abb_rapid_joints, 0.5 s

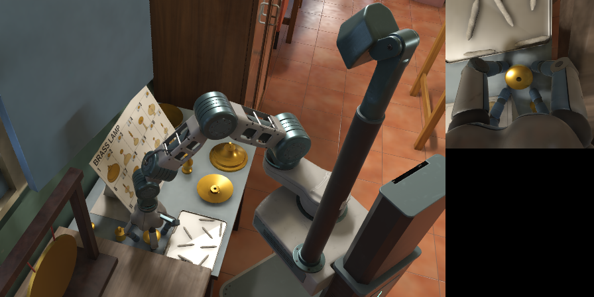R joints -16 -58 52 94 0 34 -1, 335 450 18, 0 0 -100, 26 97 0, 67, tips 0 -43 158, 44 0 158, 0 44 157, -43 0 157. Torso joints 571. Base. Camera -376 748 1217, 55 -43 -72, -56 -83 7
MoveAbsJ [-16.0,-58.0,51.9,93.8,0.0,34.1,-1.2], vmax, fine, tool0;
g_MoveTo 67.3;
Set_thumb [0.0,-42.6,157.8];
Set_index [43.6,0.0,157.9];
Set_middle [0.0,43.7,157.5];
Set_ring [-43.5,0.0,157.5];
Set_torso [570.7];
Set_base [0.0,0.0,0.0];

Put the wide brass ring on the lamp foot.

MoveAbsJ [-15.9,-58.1,52.1,93.9,0.1,33.8,-1.1], vmax, fine, tool0;
g_MoveTo 49.8;
Set_thumb [0.0,-33.2,157.8];
Set_index [34.2,0.0,157.9];
Set_middle [0.0,34.8,157.5];
Set_ring [-34.5,0.0,157.5];
